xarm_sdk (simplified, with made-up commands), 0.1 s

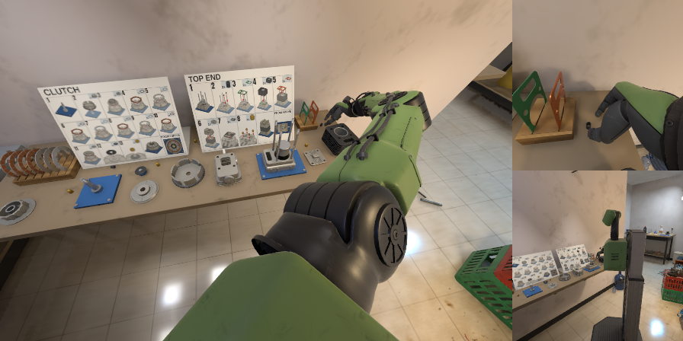R 289 -793 35, 40 23 -89, 47 -88 -2, 15, tips 15 25 125, 15 68 126, 7 44 74, -10 40 66. Base. Head -49 54. Camera 98 -55 569, 38 -44 -81, -75 -66 0
arm.set_servo_cartesian([289.2, -793.0, 35.2, -178.8, -27.3, 27.7])
arm.set_gripper_position(136)
arm.move_thumb(15.2, 25.4, 124.6)
arm.move_index(15.0, 67.7, 125.7)
arm.move_middle(6.7, 43.7, 73.9)
arm.move_ring(-10.0, 40.5, 65.7)
base.move(0.0, 0.0, 0.0)
head.move(-48.7, 54.4)

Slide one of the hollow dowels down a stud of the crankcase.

arm.set_servo_cartesian([282.0, -796.9, 44.6, -178.5, -27.5, 28.0])
arm.set_gripper_position(133)
arm.move_thumb(14.9, 25.0, 124.8)
arm.move_index(14.9, 67.9, 125.7)
arm.move_middle(6.7, 43.6, 74.0)
base.move(0.1, 0.0, 0.0)
head.move(-48.6, 54.4)
